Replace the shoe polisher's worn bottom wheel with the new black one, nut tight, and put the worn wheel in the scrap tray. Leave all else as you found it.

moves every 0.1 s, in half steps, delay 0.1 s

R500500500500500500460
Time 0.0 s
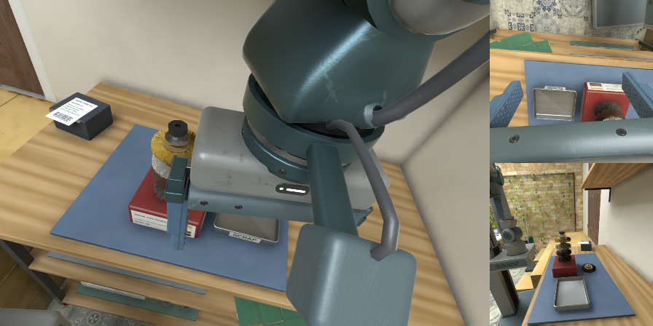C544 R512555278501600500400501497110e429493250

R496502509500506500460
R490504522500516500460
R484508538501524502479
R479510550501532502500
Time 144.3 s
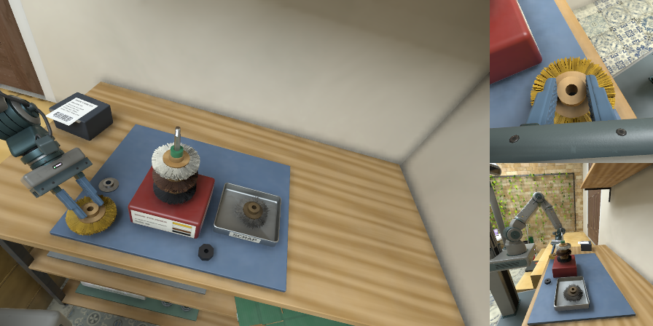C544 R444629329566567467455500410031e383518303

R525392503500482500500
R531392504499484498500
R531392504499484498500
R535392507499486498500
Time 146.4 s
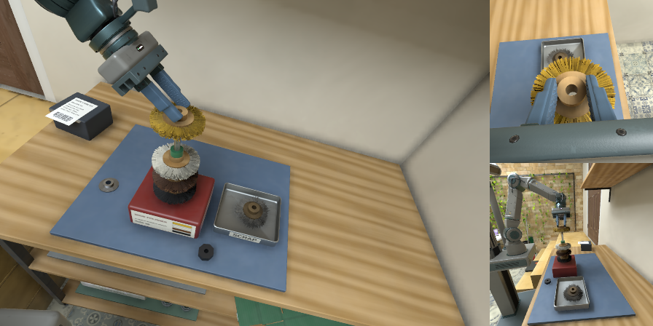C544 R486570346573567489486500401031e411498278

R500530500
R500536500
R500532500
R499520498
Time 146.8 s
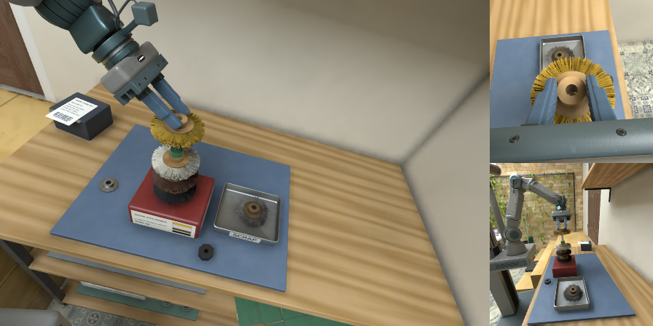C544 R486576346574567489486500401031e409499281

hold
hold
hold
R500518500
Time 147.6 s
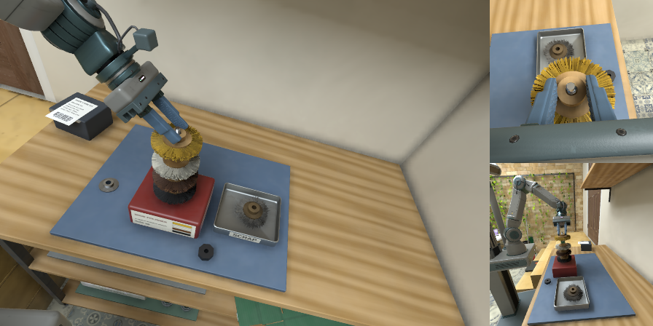C544 R486584346574567489486500401031e407501285

R500506500
hold
hold
R500502500500500500519
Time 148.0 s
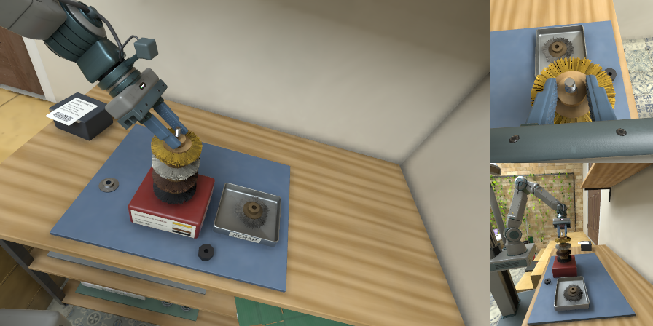C544 R486587346574567489486500401031e407502287

hold
hold
hold
R500496500
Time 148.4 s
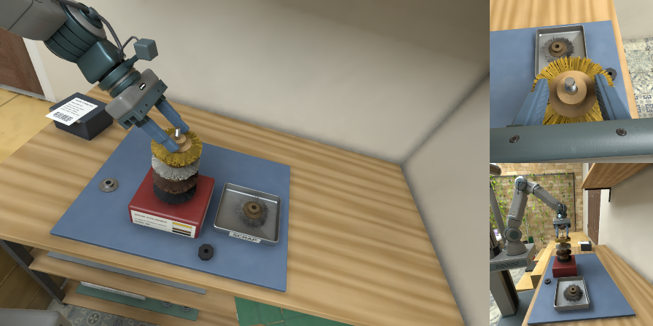C544 R486587346574567489486500401050e407502287

R500486500
R497476502500500500492
R476476503
R450482507
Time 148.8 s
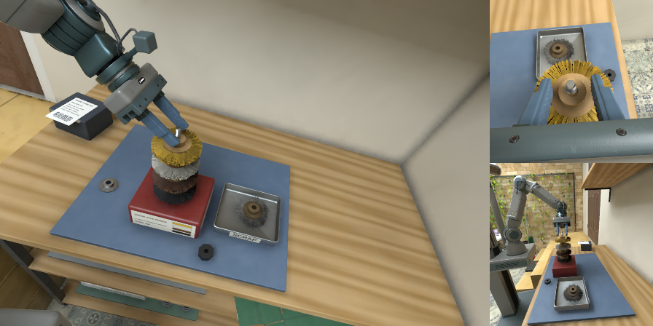C544 R484583347574567489486500401042e407500284

R420492512
R403502515
R406530516
R421562516e447524533
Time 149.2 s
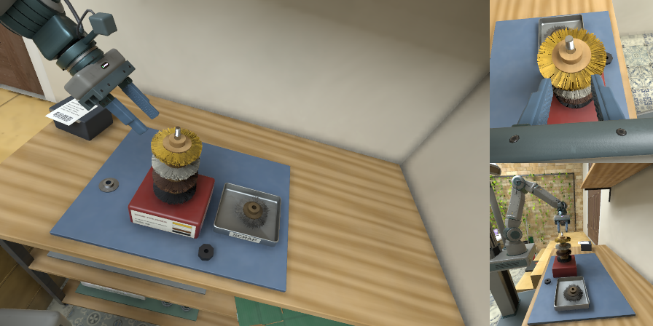C544 R468583349574567490486500401042e405500282

R438586515e441534549
R449596513e444542554
R458602512e449546558
R462604512e450552559
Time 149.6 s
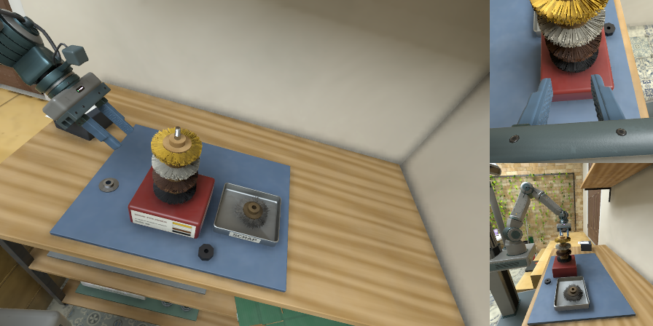C544 R455601353574567489486500401042e393507291

R462604512
R462604512
R464604510
R464602510
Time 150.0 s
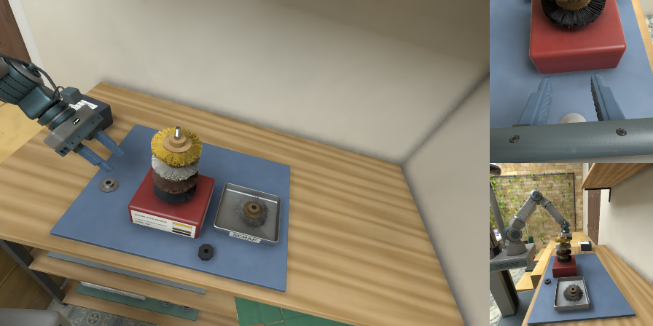C544 R447624355574567489486500401042e383519304

R467592511
R473576510
R484554505
R497534502
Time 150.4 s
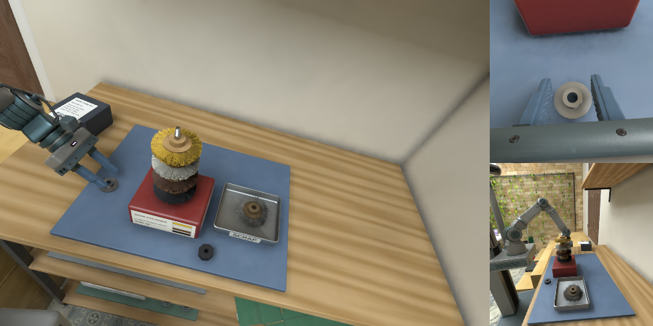C544 R441642358574567489486500401042e376533314

R500516500
hold
hold
hold
R500498500500500500460
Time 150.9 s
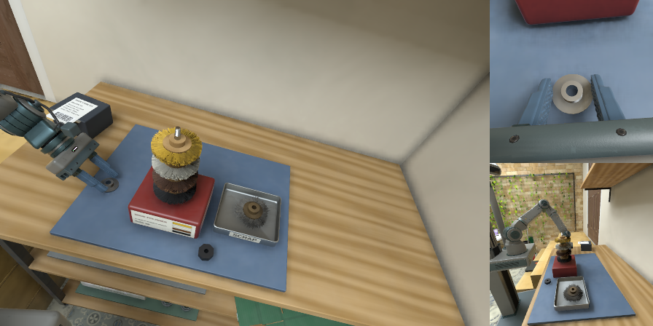C544 R441645358574567489486500401042e375536316

R500498500500500500460
R500500500500500500462
hold
hold
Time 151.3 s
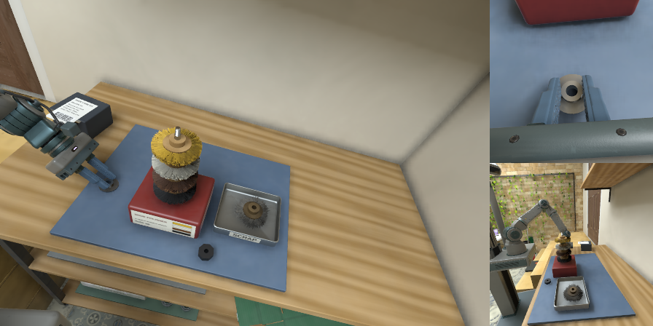C544 R441645358573567489486500401023e375536316

hold
R500486500
R502470499
R508442490e509458469
R516420483
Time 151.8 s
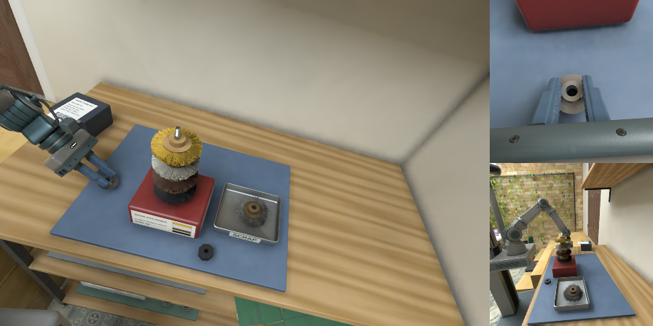C544 R441639357573567489486500401023e376531312

R520402476
R525396473
R530396472
R533396473
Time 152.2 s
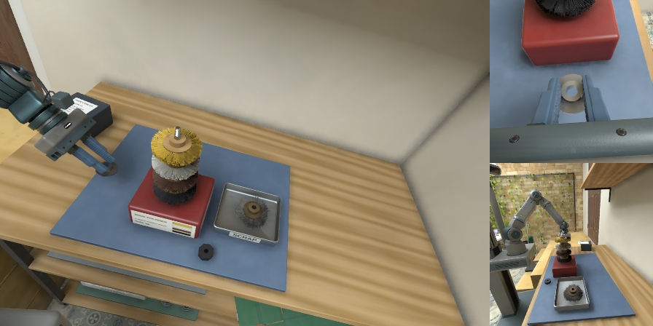C544 R446617352573567490486500401023e384515299

R535396473
R538398474e553446430
R542400476e556452430
R546400479e562458433
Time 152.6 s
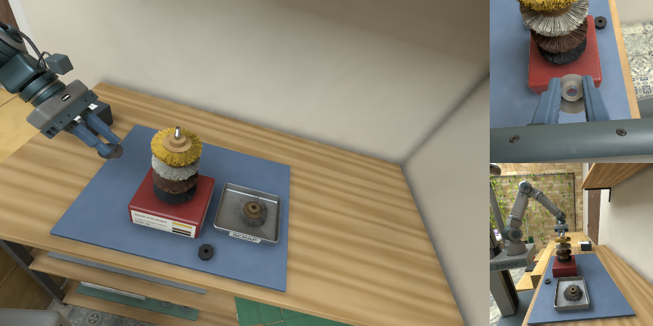C544 R453598346573567489486500401023e393505287

R553402483
R560406486
R570416492
R580428500
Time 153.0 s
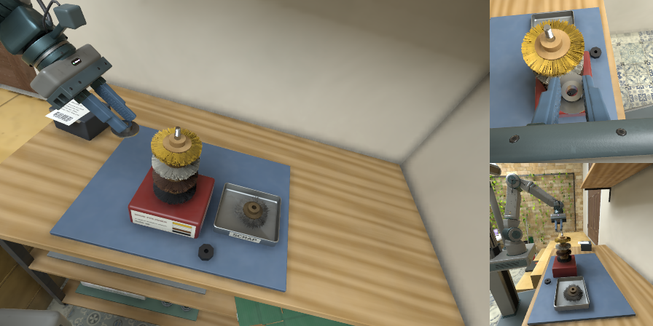C544 R465577343573567489486500401023e407497274

R587458514
R585490523
R565516521
R542526514
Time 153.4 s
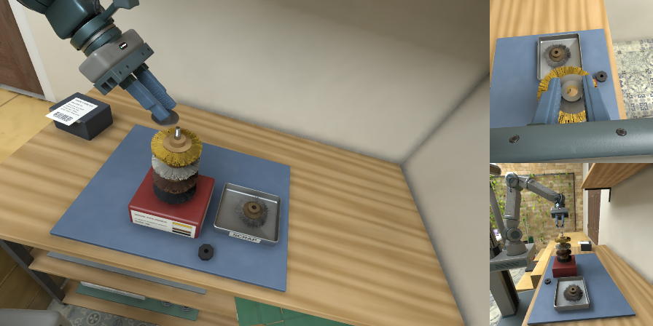C544 R483571345573567488485499401023e411497275

R519520507
hold
hold
hold
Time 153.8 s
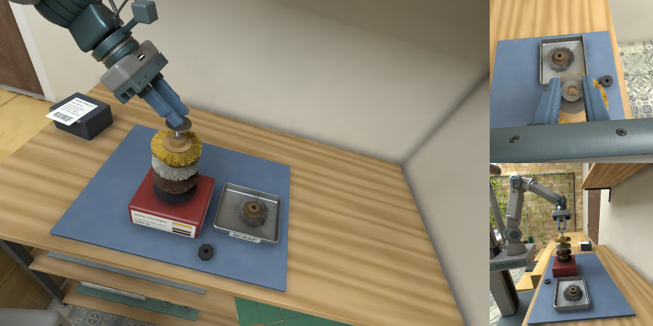C544 R486574346574567489486500401023e410499280

R500516500
R500532500
R498538501e483510522
R499532498e484508519
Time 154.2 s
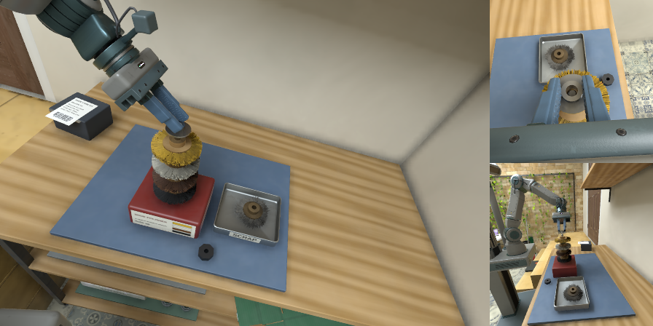C544 R486578346574567489486500401023e409499282

R500518500
R500506500
hold
hold
R500504500
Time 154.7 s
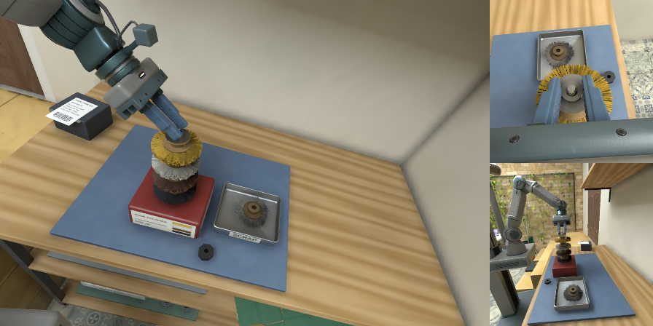C544 R486582346574567489486500401023e407500285

R500508500
hold
hold
R500502500
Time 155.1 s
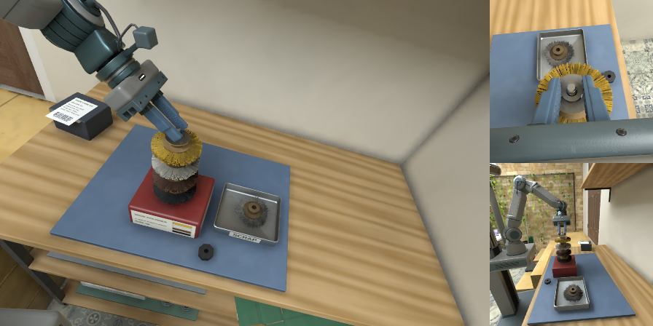C544 R486583346574567489486500401023e406501285

R500502500501500502519
hold
hold
hold
